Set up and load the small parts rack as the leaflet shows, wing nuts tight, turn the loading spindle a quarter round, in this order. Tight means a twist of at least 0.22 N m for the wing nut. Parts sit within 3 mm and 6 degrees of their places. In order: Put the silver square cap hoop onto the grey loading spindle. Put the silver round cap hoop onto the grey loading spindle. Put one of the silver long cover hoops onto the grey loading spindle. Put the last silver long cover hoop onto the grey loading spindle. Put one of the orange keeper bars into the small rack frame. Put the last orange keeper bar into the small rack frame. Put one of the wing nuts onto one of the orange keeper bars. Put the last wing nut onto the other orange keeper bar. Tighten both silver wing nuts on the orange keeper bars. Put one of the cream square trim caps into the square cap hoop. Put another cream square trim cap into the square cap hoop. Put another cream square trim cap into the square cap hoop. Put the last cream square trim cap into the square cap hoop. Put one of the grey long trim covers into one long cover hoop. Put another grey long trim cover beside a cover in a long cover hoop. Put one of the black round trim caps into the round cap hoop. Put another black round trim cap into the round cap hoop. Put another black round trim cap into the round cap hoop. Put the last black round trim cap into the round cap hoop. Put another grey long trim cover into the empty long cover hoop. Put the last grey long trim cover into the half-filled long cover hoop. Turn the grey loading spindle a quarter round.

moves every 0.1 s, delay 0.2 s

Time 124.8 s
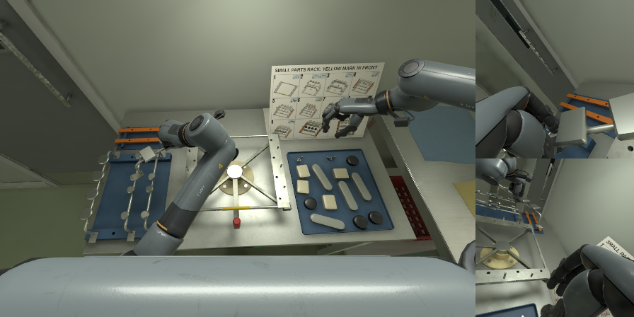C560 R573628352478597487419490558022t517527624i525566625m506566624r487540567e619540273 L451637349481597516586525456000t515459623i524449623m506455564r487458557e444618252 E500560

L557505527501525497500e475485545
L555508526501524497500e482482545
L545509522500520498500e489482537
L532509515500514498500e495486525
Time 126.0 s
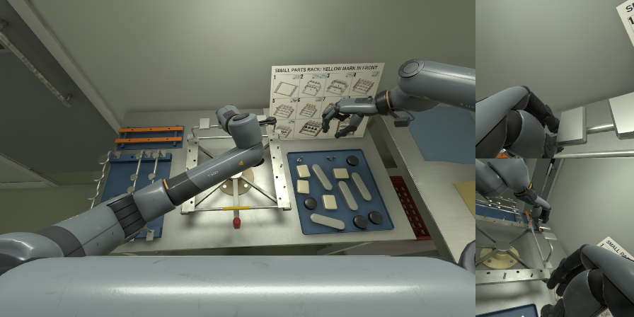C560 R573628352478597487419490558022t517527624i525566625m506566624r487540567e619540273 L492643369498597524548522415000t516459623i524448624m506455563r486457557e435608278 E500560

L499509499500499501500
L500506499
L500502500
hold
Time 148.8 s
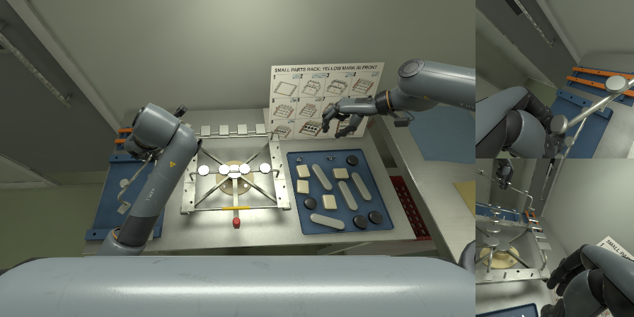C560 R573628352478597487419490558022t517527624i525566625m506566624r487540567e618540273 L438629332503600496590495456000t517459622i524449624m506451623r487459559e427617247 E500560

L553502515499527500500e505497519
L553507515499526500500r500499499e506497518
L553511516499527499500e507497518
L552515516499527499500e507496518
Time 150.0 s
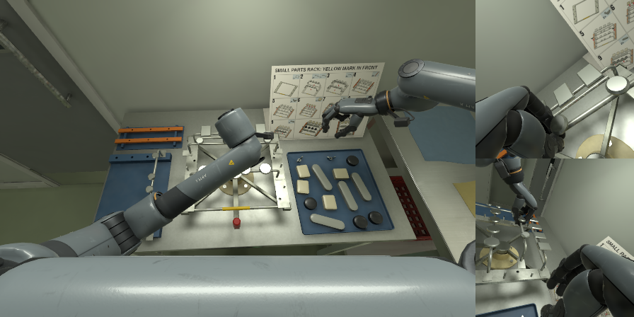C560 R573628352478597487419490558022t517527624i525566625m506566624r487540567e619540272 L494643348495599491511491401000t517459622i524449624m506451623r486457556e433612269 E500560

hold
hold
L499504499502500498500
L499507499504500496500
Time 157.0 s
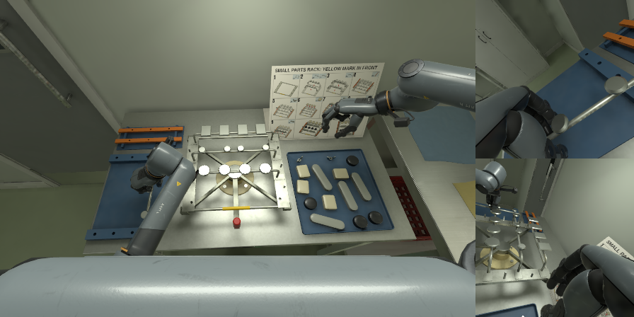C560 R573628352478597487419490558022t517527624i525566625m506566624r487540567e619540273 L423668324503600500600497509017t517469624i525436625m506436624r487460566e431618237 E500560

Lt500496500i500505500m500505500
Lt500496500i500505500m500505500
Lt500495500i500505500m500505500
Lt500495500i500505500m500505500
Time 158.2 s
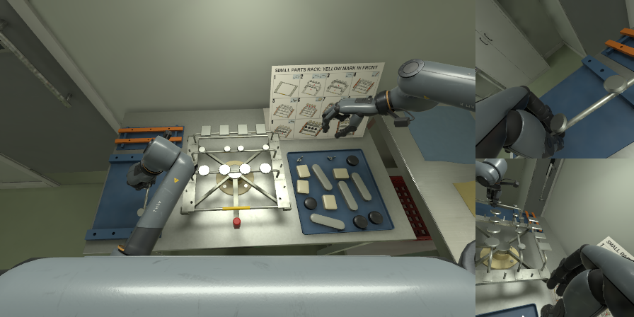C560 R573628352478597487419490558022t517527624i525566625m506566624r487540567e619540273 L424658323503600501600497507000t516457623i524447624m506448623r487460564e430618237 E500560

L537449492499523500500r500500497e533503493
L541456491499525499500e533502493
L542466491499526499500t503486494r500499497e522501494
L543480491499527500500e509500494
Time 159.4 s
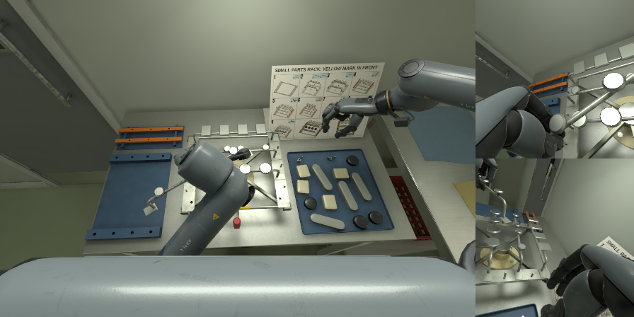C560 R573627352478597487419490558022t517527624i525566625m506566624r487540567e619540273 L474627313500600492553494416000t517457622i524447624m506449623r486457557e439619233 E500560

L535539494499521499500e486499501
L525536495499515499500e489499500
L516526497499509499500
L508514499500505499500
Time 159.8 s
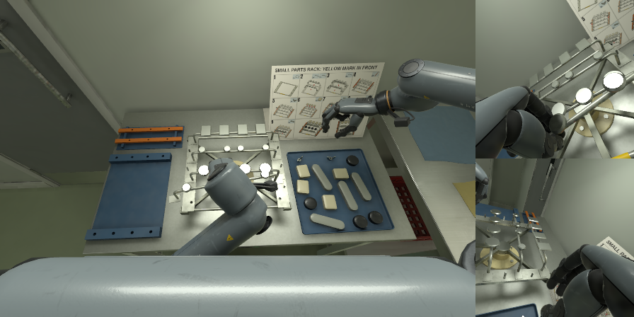C560 R573627352478597487419490558022t517527624i525566625m506566624r487540567e619540273 L492638309496600491520492402000t517457622i524447624m506449623r486457556e435619233 E500560

hold
hold
hold
L500504499498501500500
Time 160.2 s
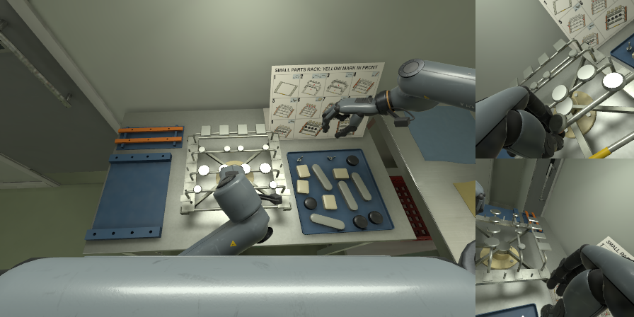C560 R573627352478597487419490558022t517527624i525566625m506566624r487540567e619540273 L496645308495600491510492401000t517457622i524447624m506449623r486457556e433618233 E500560

L500508498497502500500
L500508498
L499507499
L500504500
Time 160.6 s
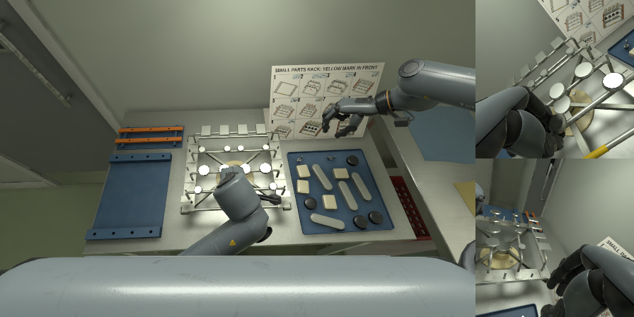C560 R573627352478597487419490558022t517527624i525566625m506566624r487540567e619540273 L496647308495599489509489401000t517457622i524447625m506449623r486457556e433618233 E500560

L500501500
hold
hold
L500501500
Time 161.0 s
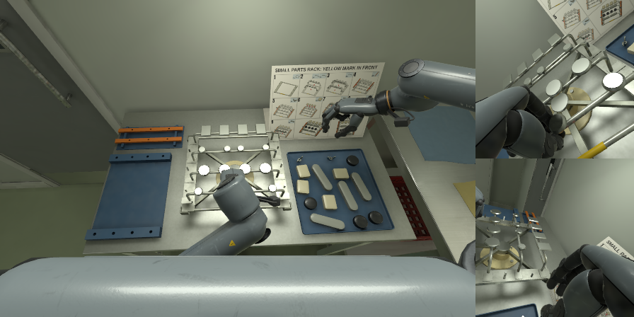C560 R573627352478597487419490558022t517527624i525566625m506566624r487540567e619540273 L496649307495599489509489401000t517457622i524447624m506449623r486457556e432618233 E500560

L500503500
L500505500
L500506500
L500508500
L500508500
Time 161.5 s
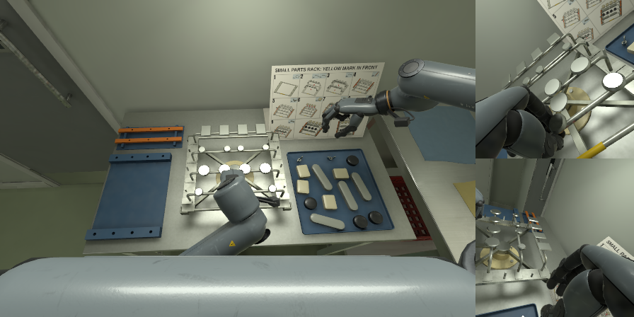C560 R573627352478597487419490558022t517527624i525566625m506566624r487540567e619540273 L496650308495599489509489401000t517457622i524447625m506449623r486457556e432618233 E500560

L500508500
L499507500
hold
L500501500
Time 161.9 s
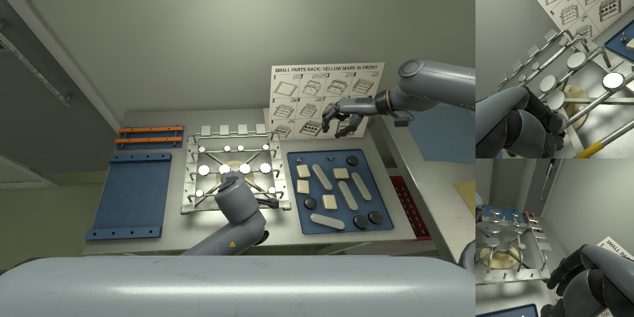C560 R573627352478597487419490558022t517527624i525566625m506566624r487540567e619540273 L496654308495599489509489401000t517457622i524447625m506449623r486457556e431618232 E500560

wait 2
Lt502489496i499507497m500504498
L500499499t501496499i500502499m500501499
Lt500501500i500499500m500499500
Lt500501500i500499500m500499500
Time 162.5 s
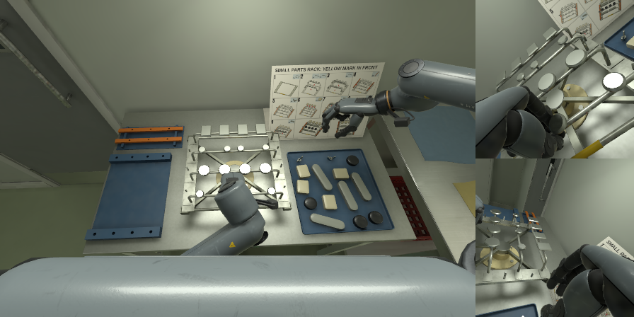C560 R573627352478597487419490558022t517527624i525566625m506566624r487540567e619540273 L496655308495599489509489401000t517457622i524448624m506449623r486457556e431618232 E500560

Lt500502500i500498500m500498500
L500499500t500502500i500498500m500498500
L500495500t500506500i501493500m500493500r500501502
L500489500t500513501i501488500m500486501r500501505
L500479500t500516501i501487500m500484500r500503506
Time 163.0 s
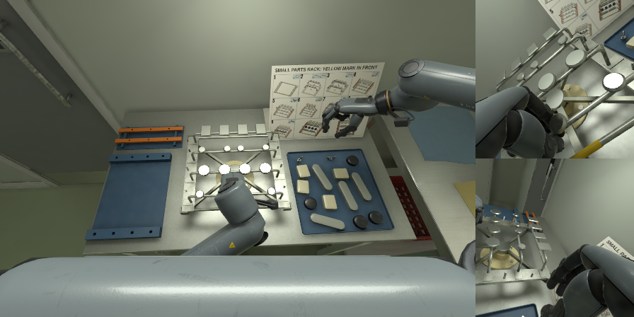C560 R573627352478597487419490558022t517527624i525566625m506566624r487540567e619540273 L496655307495599489509489401000t516459623i524445625m506447623r486457556e431618232 E500560

L499471501t500514500i501489500m500484500r500502506
L494466504t500508500m500493500r500501505e503501509
L487466509501501500500m500499501r500500504
L474477519
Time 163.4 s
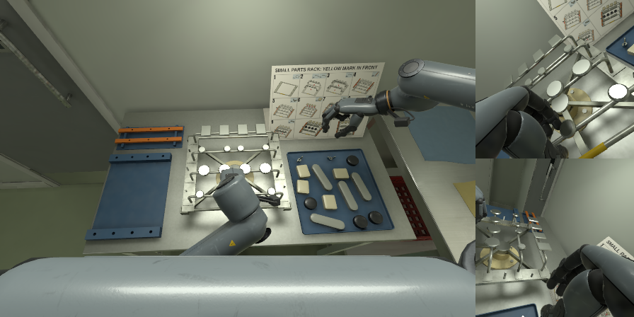C560 R573627352478597487419490558022t517527624i525566625m506566624r487540567e619540273 L496647308496599489509489401027t516474624i525432625m506430624r487460562e433618233 E500560

L462491528501500500500
L455500534501500500500
L452504537502501500500
L451506538502501499500
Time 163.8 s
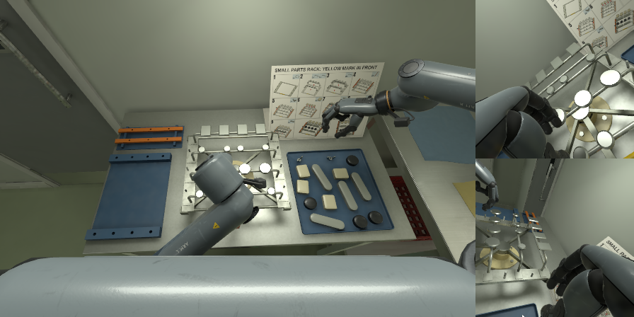C560 R573628352478597487419490558022t517527624i525566625m506566624r487540567e619540273 L486637315496599490508490401033t516478623i526429625m506429625r487460566e429618236 E500560

L451507537502501499500e475493508
L451508537503500500500
L452511536503500500500
L454516535
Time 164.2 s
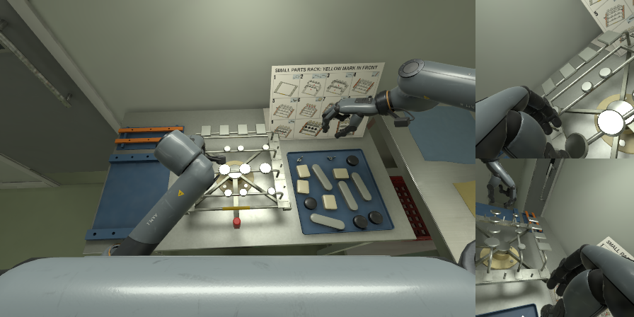C560 R573627352478597487419490558022t517527624i525566625m506566624r487540567e619540273 L465639332497600492506492401033t516478623i526429625m506429625r487460566e420616239 E500560

L455521535502501500500
L455525535
L456528534502500499500
L456529533503500499500
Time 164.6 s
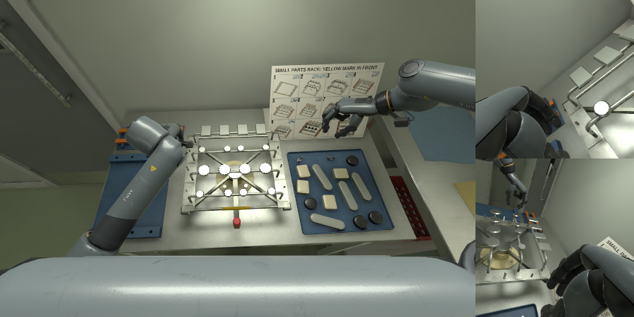C560 R573627352478597487419490558022t517527624i525566625m506566624r487540567e619540273 L445646348497600494506495400033t516478623i526429625m506429625r487460566e413613244 E500560

L456529533
L456528534502501500500
L457528534502501500500
L458528532502500500500
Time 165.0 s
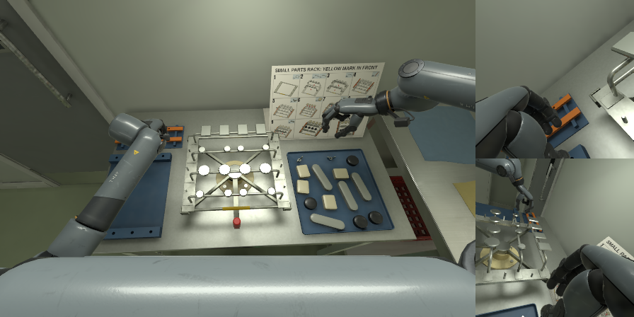C560 R573627352478597487419490558022t517527624i525566625m506566624r487540567e619540273 L426657362499600497505497400033t516478623i526429625m506429625r487460566e408610251 E500560

L461526530502500500500
L470520523502500500500
L481513514
L491507506
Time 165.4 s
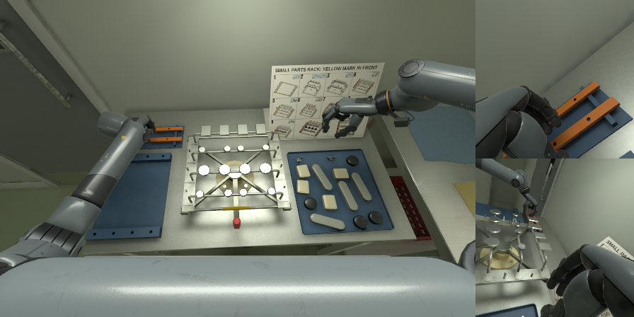C560 R573628352478597487419490558022t517527624i525566625m506566624r487540567e619540273 L407668376500600499505499400033t516478623i526429625m506429625r487460566e407606264 E500560

hold
hold
hold
hold
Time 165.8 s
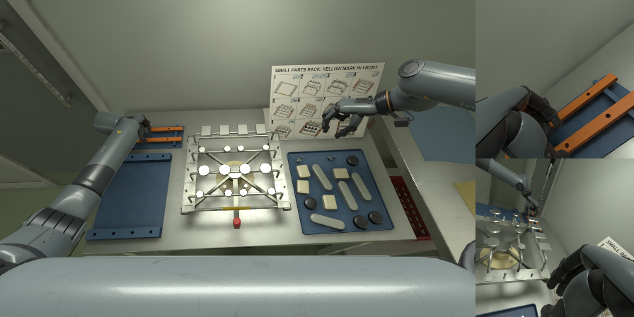C560 R573628352478597487419490558022t517527624i525566625m506566624r487540567e619540273 L402672381500600500505500400033t516478623i526429625m506429625r487460566e407604269 E500560

hold
L501500500
L501500500
hold
hold
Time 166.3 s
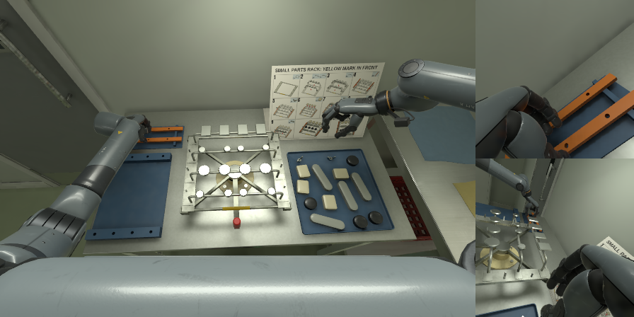C560 R573628352478597487419490558022t517527624i525566625m506566624r487540567e619540273 L402672380499600500505500400033t516478623i526429625m506429625r487460566e408604269 E500560

L500506500
L500512499
L501513499
L501512500
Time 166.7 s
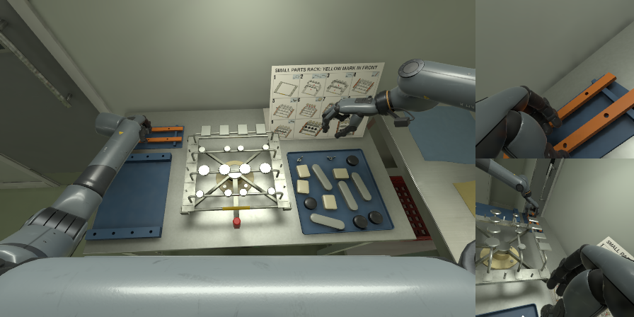C560 R573628352478597487419490558022t517527624i525566625m506566624r487540567e619540273 L402674380499600500505500400033t516478623i526429625m506429625r487460566e408604269 E500560

L500510500
L499507499
L500503500
L500501500
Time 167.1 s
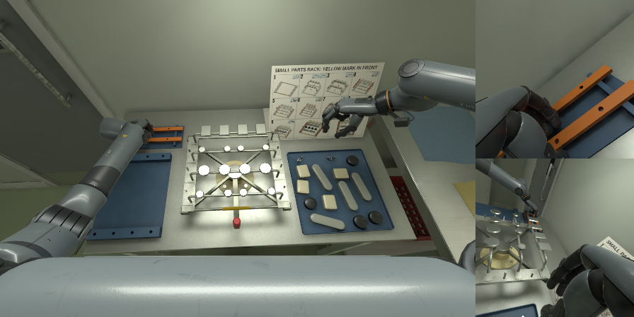C560 R573628352478597487419490558022t517527624i525566625m506566624r487540567e619540273 L402678380499600500505500400033t516478623i526429625m506429625r487460566e410604271 E500560

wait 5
L499499500
hold
hold
hold
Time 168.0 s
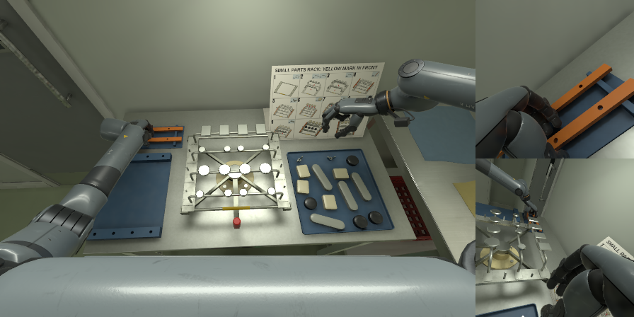C560 R573628352478597487419490558022t517527624i525566625m506566624r487540567e619540273 L402679380499600500505500400033t516478623i526429625m506429625r487460566e410604271 E500560

Lt501494500i500505500m500505500
hold
Lm500505500
Lt500496500i500505500m500505500
Lt500497500i500505500m500505500
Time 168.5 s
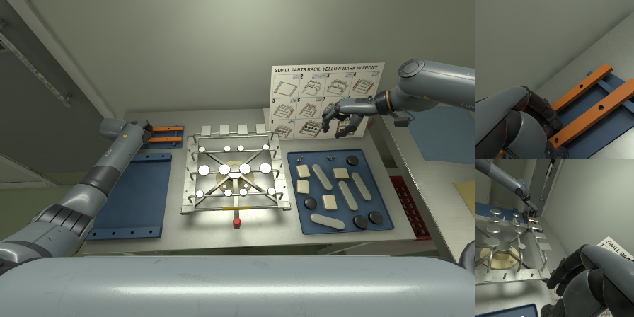C560 R573628352478597487419490558022t517527624i525566625m506566624r487540567e619540273 L402679380499600500505500400024t517473623i525433625m506433625r487460566e410604271 E500560

Lt500497500m500505500
Lt500496500i500505500m500505500
Lt500501500i500505500m500500499
Lt500499500i500501500m500501500
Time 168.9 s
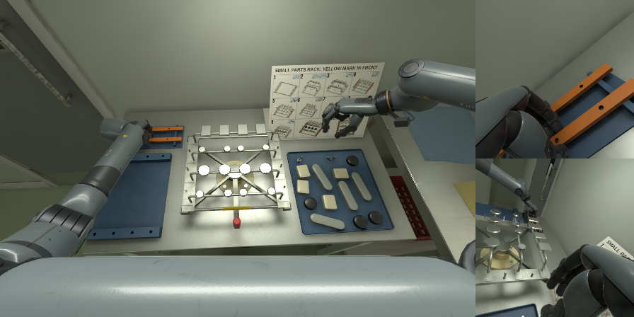C560 R573628352478597487419490558022t517527624i525566625m506566624r487540567e619540273 L402679380499600500505500400016t517470624i525437625m506438625r487460566e410604271 E500560

Lt500494498i500502499m500503498r500500499
Lt501487497i500503498m500506498r500500497
Lt501485496i500505498m500507497
L501497499500501500500t501487496r500500497
L502490499i499506498r500500497
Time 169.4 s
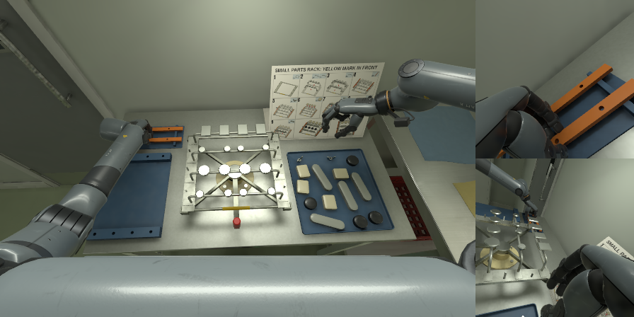C560 R573628352478597487419490558022t517527624i525566625m506566624r487540567e619540273 L402679380499600500505500400014t517470623i525439625m506439624r487460565e410604271 E500560

L506478498500502500500
L512463496500504500500r500500497
L519450494500507500500e481495485
L525443492500509500500r500499497e480492487
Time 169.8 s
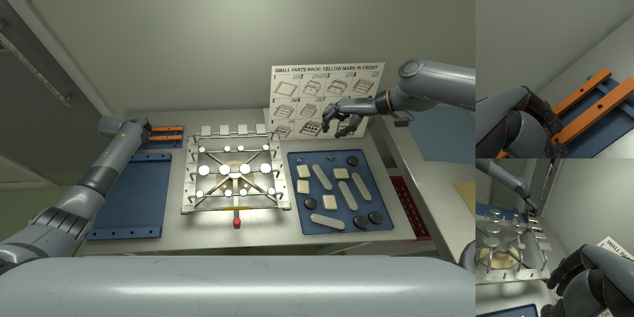C560 R573628352478597487419490558022t517527624i525566625m506566624r487540567e619540272 L403674380499600500503500400013t517469623i525439624m506439624r487460561e408604269 E500560

L531443490500511499500
L535447489500512499500
L541459487499514500500t502488497r500499499
L550473485499517500500
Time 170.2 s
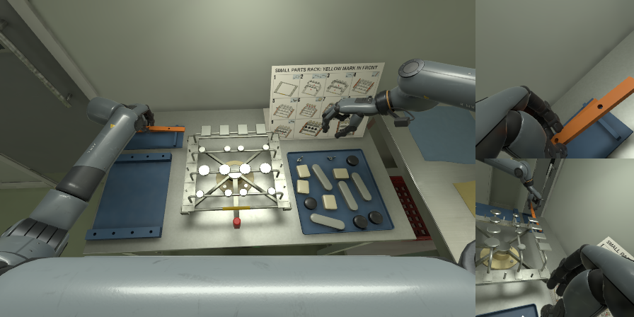C560 R573627352478597487419490558022t517527624i525566625m506566624r487540567e619540273 L414652377499600501491501400013t517469623i525439624m506439624r487459558e401602263 E500560

L557486483499519499500
L562493482499521499500r500499499
L564496481499522500500
L564497481500522500500
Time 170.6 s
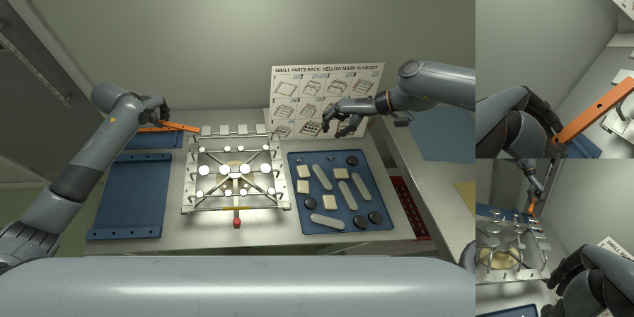C560 R573628352478597487419490558022t517527624i525566625m506566624r487540567e619540273 L434639371499600501468501405013t517469623i525439624m506439624r487458557e399601263 E500560

L565497481500522499500
L563498481500521499500
L563497481500521499500
L563497481500521500500
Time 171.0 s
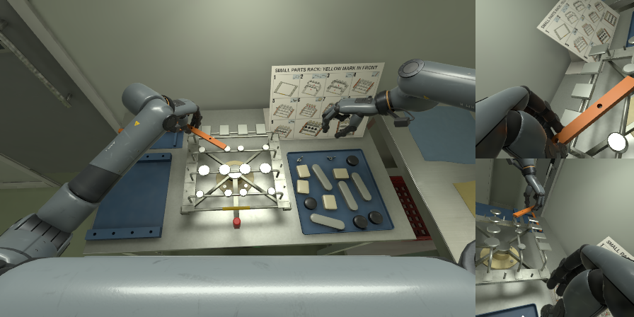C560 R573628352478597487419490558022t517527624i525566625m506566624r487540567e619540273 L461638362499600501439500421013t517469623i525439624m506439624r486457557e403602266 E500560

L563497480499521500500
L563497481499521500500
L563497481500522499500
L563497481500522499500
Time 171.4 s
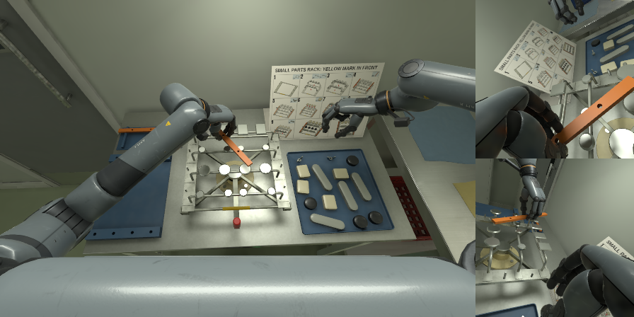C560 R573628352478597487419490558022t517527624i525566625m506566624r487540567e619540273 L489637354499600500417499444013t517469623i525439624m506439624r486457557e411603275 E500560

L563497481500521500500
L562497481500521500500
L555503482500518499500
L544513486500514499500
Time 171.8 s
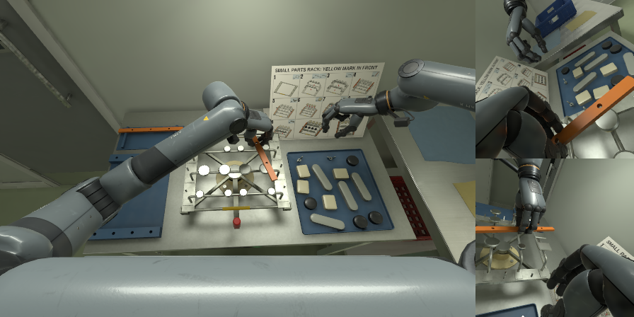C560 R573628352479597487419490558022t517527624i525566625m506566624r487540567e619540273 L516637346499600500404499473013t517469623i525439624m506439624r486457557e425601286 E500560

L528525491500509499500e520497506
L513537496500505499500e508498503
L502538499e503502499
L498529500
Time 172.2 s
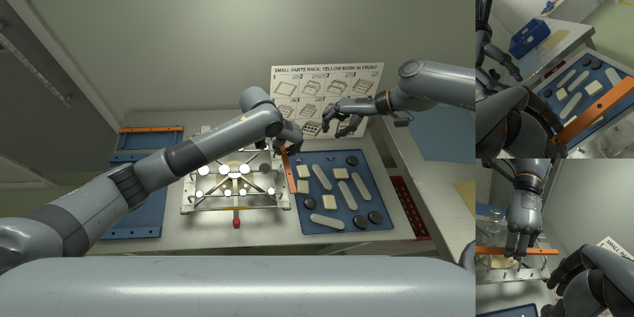C560 R573628352478597487419490558022t517527624i525566625m506566624r487540567e618540273 L535642340499600500400499495013t517469623i525439624m506439624r486457557e438599292 E500560

L498517500
Lt500488496
hold
hold
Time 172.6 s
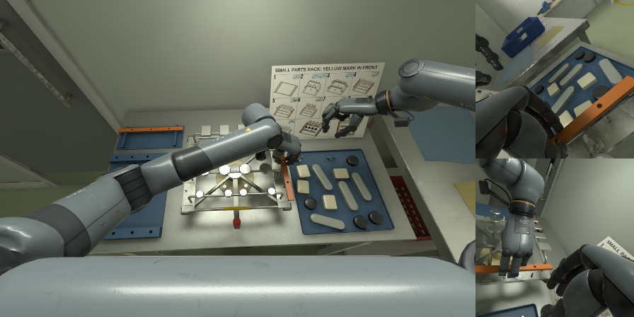C560 R573627352478597487419490558022t517527624i525566625m506566624r487540567e619540272 L536655340500600500400500496013t517469623i525439624m506439624r486457557e439599291 E500560

hold
L499501501501501500500
L500503501502502500500
L500503500502502500500
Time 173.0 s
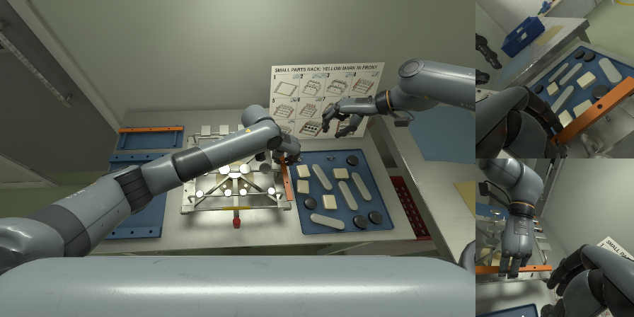C560 R573627352478597487419490558022t517527624i525566625m506566624r487540567e619540273 L536655340500600500400500496013t517469623i525439624m506439624r486457557e439600291 E500560

L500502499
L500504499
L500505500
L500503500
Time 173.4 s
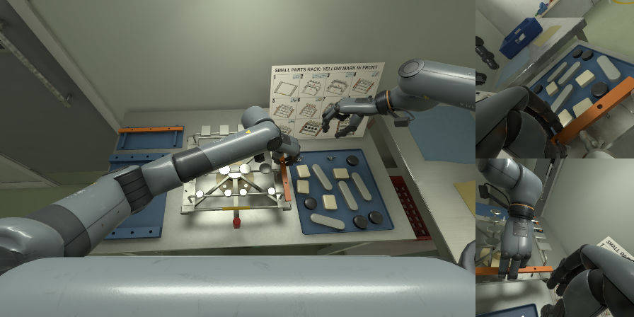C560 R573627352478597487419490558022t517527624i525566625m506566624r487540567e619540273 L536656340500600502400500498013t517469623i525439624m506439624r486457557e439600291 E500560

L500501500
hold
hold
L500502500
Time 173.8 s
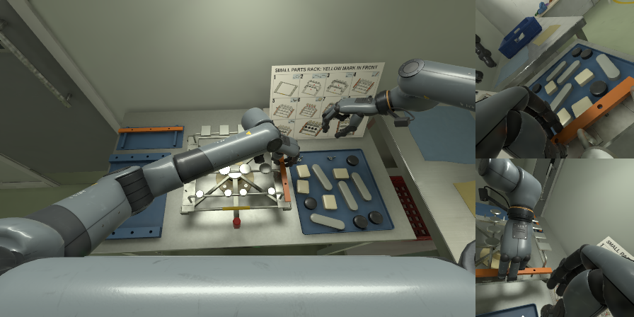C560 R573627352478597487419490558022t517527624i525566625m506566624r487540567e619540273 L536658340500600502400500498013t517469623i525439624m506439624r486457557e440600291 E500560

L500504500500499500500
L500506500
L500506500
L500507499
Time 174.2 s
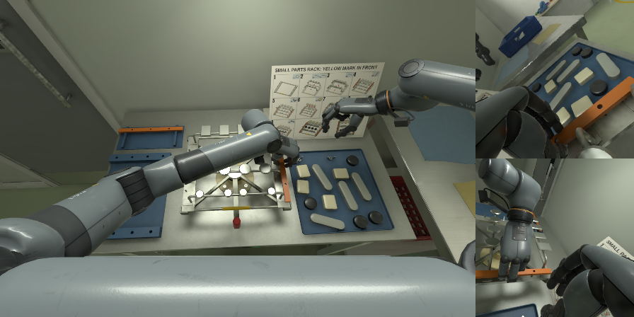C560 R573627352478597487419490558022t517527624i525566625m506566624r487540567e619540273 L536659340500600502400500497013t517469623i525439624m506439624r486457557e440600290 E500560

L499507499
L499505500
hold
hold
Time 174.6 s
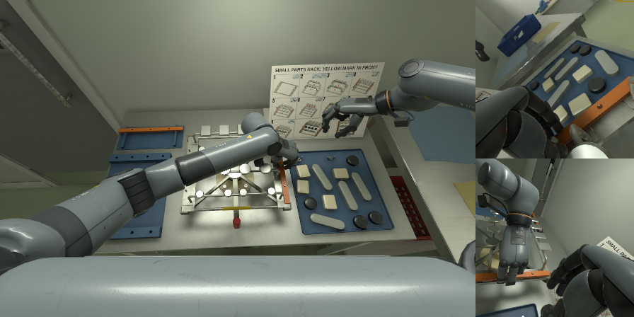C560 R573627352478597487419490558022t517527624i525566625m506566624r487540567e619540273 L536662340499600502400500497013t517469623i525439624m506439624r486457557e441601290 E500560

hold
Lt501494499i500503499m500503499
L500498500t500499500i500501500m500501500
Lt500501500i500499500m500499500
Lt500501500i500498500m500498500
Lt500502500i500497500m500497500
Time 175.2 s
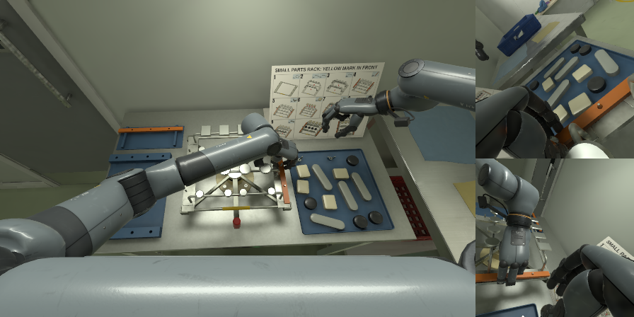C560 R573627352478597487419490558022t517527624i525566625m506566624r487540567e619540273 L536663340500600502400500497015t517470623i525439624m506439625r486457557e441601290 E500560

Lt500502500i500497500m500497500
L500495500t500507500i501493500m500492500r500501504
L499488500t500505500r500502506
L498476500t500504500i500495500r500503507
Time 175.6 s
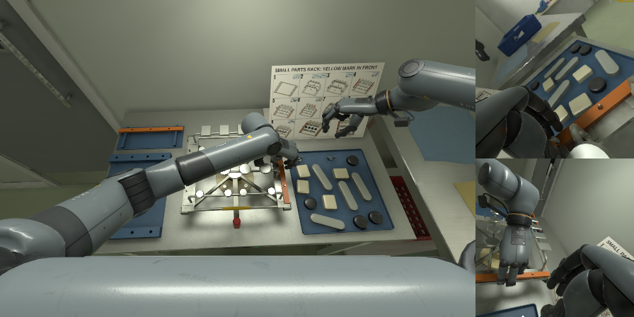C560 R573627352478597487419490558022t517527624i525566625m506566624r487540567e619540273 L536662340500600502400500497020t517472623i525436624m506436625r486457557e441601290 E500560

L496466501500499500500r500501505
L486461505500495500500r500500504
L473462511499491500500i500499500
L459473517499486500500r500500502
